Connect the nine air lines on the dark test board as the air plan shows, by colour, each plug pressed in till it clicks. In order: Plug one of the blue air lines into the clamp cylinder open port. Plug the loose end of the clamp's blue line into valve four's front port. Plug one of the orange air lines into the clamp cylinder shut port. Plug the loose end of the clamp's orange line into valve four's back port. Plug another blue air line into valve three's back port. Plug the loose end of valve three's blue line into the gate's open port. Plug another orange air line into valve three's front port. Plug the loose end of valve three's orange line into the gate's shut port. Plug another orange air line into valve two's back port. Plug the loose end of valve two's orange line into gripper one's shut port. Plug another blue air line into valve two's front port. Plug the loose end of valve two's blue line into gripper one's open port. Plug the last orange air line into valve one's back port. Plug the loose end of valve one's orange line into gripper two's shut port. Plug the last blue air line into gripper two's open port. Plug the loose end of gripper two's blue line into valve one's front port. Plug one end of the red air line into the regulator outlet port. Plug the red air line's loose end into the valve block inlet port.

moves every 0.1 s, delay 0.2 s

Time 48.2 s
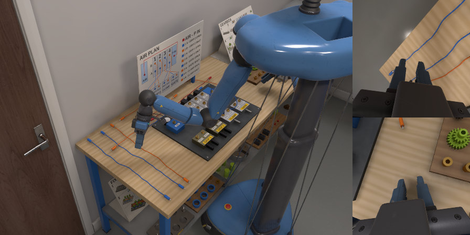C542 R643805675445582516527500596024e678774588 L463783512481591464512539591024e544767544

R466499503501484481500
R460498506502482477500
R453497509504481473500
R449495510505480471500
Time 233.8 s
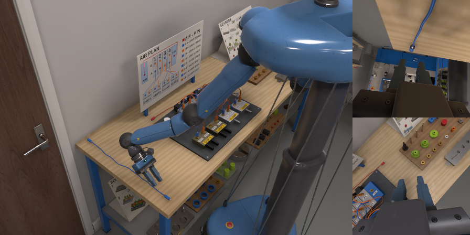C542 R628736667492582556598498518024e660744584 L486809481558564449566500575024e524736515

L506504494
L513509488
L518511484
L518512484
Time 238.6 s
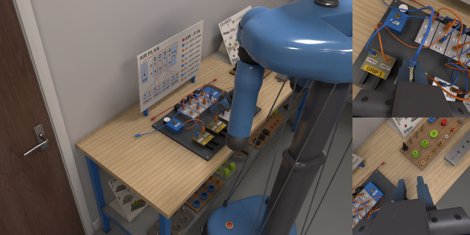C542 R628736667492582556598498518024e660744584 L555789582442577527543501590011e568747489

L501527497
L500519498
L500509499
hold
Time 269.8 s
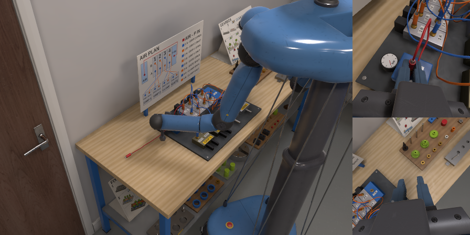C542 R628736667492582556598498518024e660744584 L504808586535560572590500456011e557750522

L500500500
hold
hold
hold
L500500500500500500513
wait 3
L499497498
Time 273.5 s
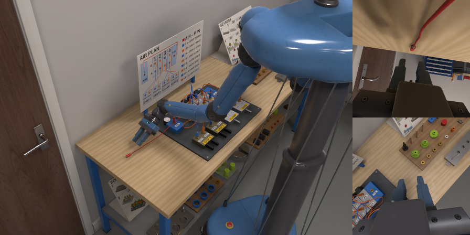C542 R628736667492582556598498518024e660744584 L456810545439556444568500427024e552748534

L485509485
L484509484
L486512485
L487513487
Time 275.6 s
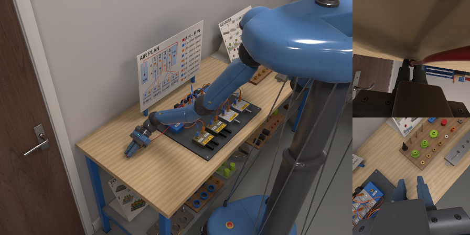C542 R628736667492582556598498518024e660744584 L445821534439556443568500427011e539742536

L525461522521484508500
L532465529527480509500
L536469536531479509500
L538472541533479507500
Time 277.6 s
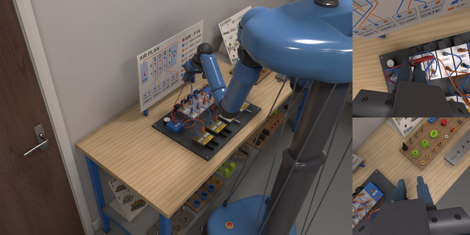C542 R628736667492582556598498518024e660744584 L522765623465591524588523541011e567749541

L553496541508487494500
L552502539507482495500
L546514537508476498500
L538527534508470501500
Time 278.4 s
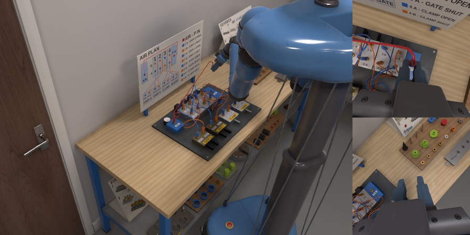C542 R628736667492582556598498518024e660744584 L562773655457587525554502584011e580740562

L501541499
L500535498500500500500
L500528498
L500521498
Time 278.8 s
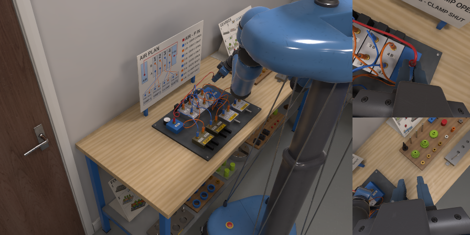C542 R628736667492582556598498518024e660744584 L564791657451584524544500590011e582739564

L500513498
hold
hold
hold
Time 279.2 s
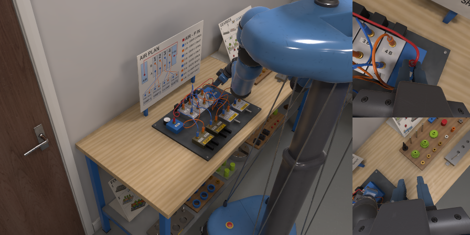C542 R628736667492582556598498518024e660744584 L564803656451584524544500590011e582739564

hold
hold
L501504500
L501508499
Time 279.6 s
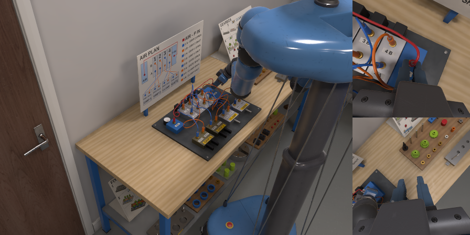C542 R628736667492582556598498518024e660744584 L564803656451584524544500590011e582739564

L500508499501500500500
L500507500
L500506500
L500506500
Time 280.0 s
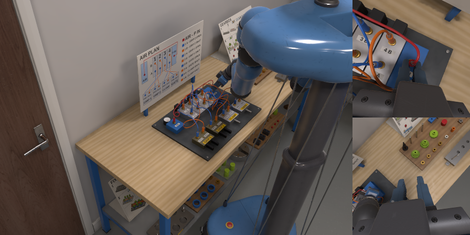C542 R628736667492582556598498518024e660744584 L564806656451584524544500590011e582739565

hold
hold
hold
L501507499
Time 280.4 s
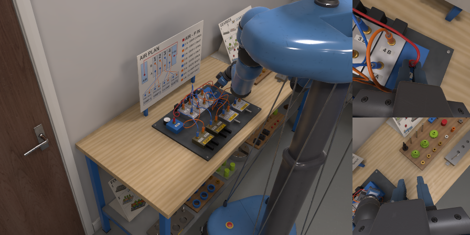C542 R628736667492582556598498518024e660744584 L564807656450583525544499590011e582738565

L501511499
L501513499
L501515499
L501514499
L501511499
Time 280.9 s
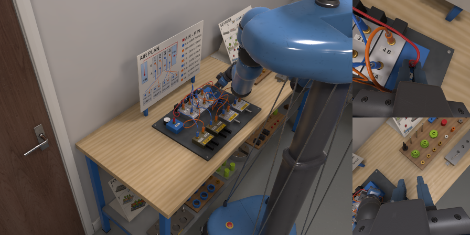C542 R628736666492582556598498518024e660744584 L564809656449582525544499590011e582738566

L501507499
L501503499
L501500499
L501498499
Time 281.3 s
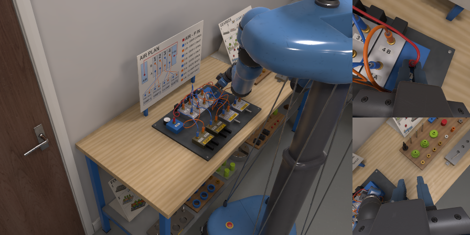C542 R628736666492582557598498518024e660744584 L564809656449582525544499590011e582738566

hold
hold
hold
hold
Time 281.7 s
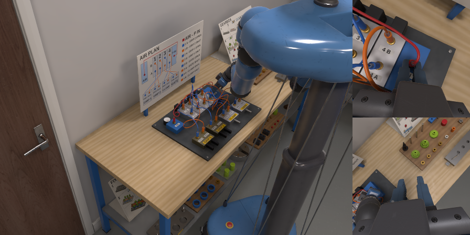C542 R628736667492582556598498518024e660745584 L564809656451584524544500590011e582738565

L500499500
hold
hold
hold
L500499499500500500513
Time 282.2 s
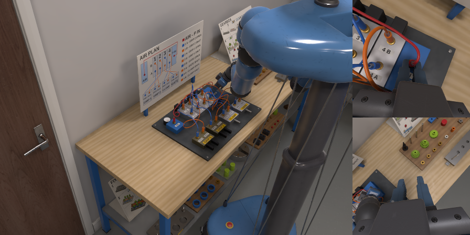C542 R628736667492582556598498518024e660744584 L564809656451584524544500590011e582738566

hold
hold
hold
L501499499
L506490498
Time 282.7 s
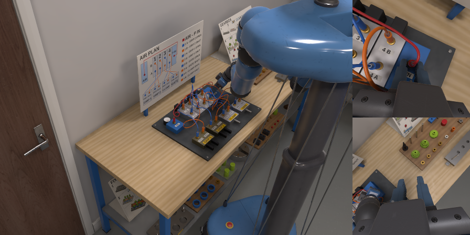C542 R628736667492582556598498518024e660744584 L564809656451584524544499590025e582738565

L512477496
L516464494
L516455492
L510447492501499499500
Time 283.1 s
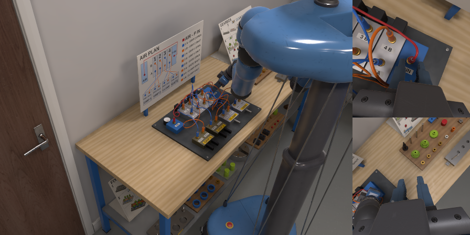C542 R628736667492582556598498518024e660744584 L566804655451584525544499590024e583740563

L501443491502498496500
L483455487508497487500
L464473480515495477500
L458480473518494474500
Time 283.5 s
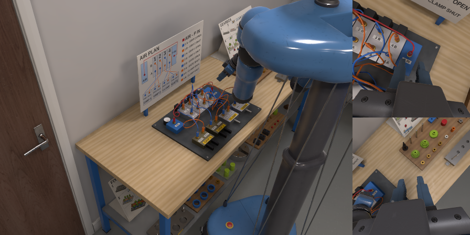C542 R628736667492582556598498518024e660744584 L571785652453584525544497590024e583742559

L463479470517495475500
L478486475506498481500
L493497485492503487500
L502504495483504492500
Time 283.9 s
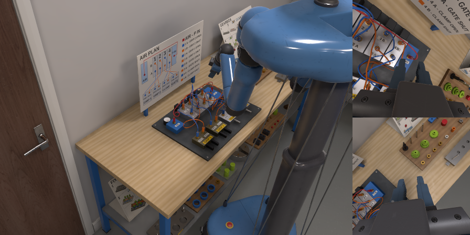C542 R628736667492582556598498518024e660744584 L555771641483588544529462588024e573749542

L503506500481501495500
L501505500485497495500
L498503497491494494500
L497501496496496496500
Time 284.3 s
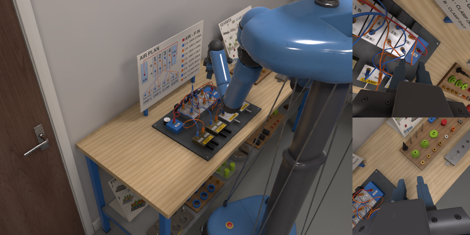C542 R629736667492582556598498518024e660744584 L554771637497596527527475593024e569746549

hold
L500499499500499500500
hold
hold
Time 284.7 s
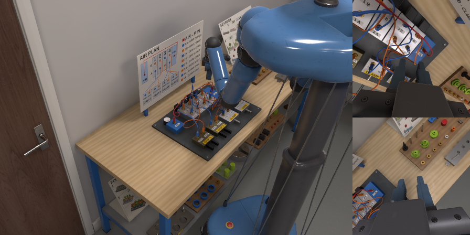C542 R628736667492582556598498518024e660744584 L553772636502598519521481596024e568745553

hold
hold
hold
hold
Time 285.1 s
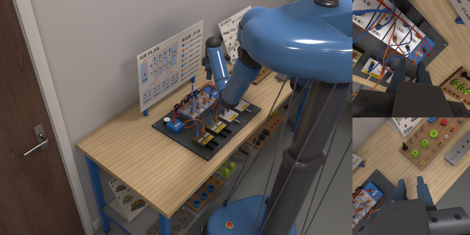C542 R628736667492582556598498518024e660744584 L554772637501598519520482596024e568745553

L500499499
hold
hold
hold
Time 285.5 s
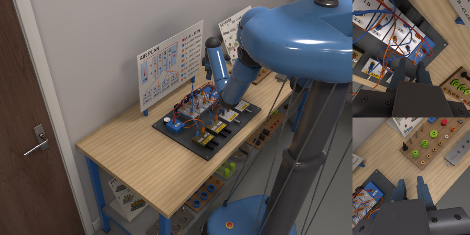C542 R628736667492582556598498518024e660744584 L553772636501598519520481596024e568745553

hold
hold
hold
hold
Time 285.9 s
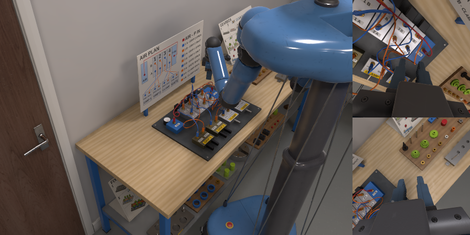C542 R628736667492582556598498518024e660744584 L553772637501598519520482596024e568745553

hold
hold
hold
hold
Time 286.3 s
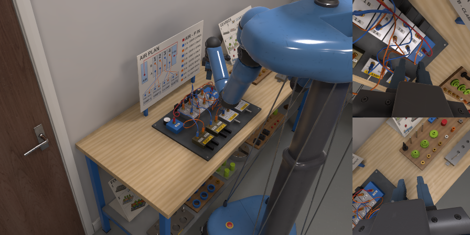C542 R628736667492582556598498518024e660744584 L553772636501598519520481596024e568745553

done
